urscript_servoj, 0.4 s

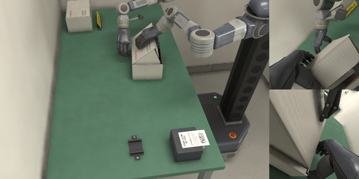R joints 19 71 -73 37 101 -73 -76, 620 -105 52, 0 0 -100, 8 100 0, 60, tips 15 9 124, 21 84 126, 4 85 125, -12 85 122, -27 87 109. L joints 19 91 -99 99 49 -68 78, 512 -12 149, 6 -1 -100, -97 22 -7, 95, tips 15 11 123, 21 -101 126, 4 -97 125, -13 -91 121, -27 -87 109. Torso joints 566. Base. Camera 719 1130 1019, -8 -69 -72, -99 13 -1
servoj([0.3353, 1.2352, -1.2791, 0.6483, 1.7664, -1.2682, -1.3331]) # right
rq_move(96) # right
set_thumb([0.015, 0.009, 0.124]) # right
set_index([0.021, 0.084, 0.126]) # right
set_middle([0.004, 0.085, 0.125]) # right
set_ring([-0.012, 0.085, 0.122]) # right
set_little([-0.027, 0.087, 0.109]) # right
servoj([0.3334, 1.5897, -1.7243, 1.7311, 0.8582, -1.1947, 1.3639]) # left
rq_move(2) # left
set_thumb([0.015, 0.011, 0.123]) # left
set_index([0.021, -0.101, 0.126]) # left
set_middle([0.004, -0.097, 0.125]) # left
set_ring([-0.013, -0.091, 0.121]) # left
set_little([-0.027, -0.087, 0.109]) # left
set_torso([0.566])
set_base([0.000, 0.000, 0.0000])

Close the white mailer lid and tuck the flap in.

servoj([0.3368, 1.2367, -1.2790, 0.6514, 1.7664, -1.2694, -1.3306]) # right
rq_move(95) # right
set_little([-0.028, 0.088, 0.109]) # right
servoj([0.3399, 1.6171, -1.7189, 1.7505, 0.8860, -1.2021, 1.3684]) # left
rq_move(59) # left
set_thumb([0.015, -0.001, 0.126]) # left
set_index([0.021, -0.097, 0.126]) # left
set_ring([-0.012, -0.094, 0.122]) # left
set_little([-0.027, -0.096, 0.107]) # left
set_torso([0.565])
set_base([0.000, 0.000, 0.0003])
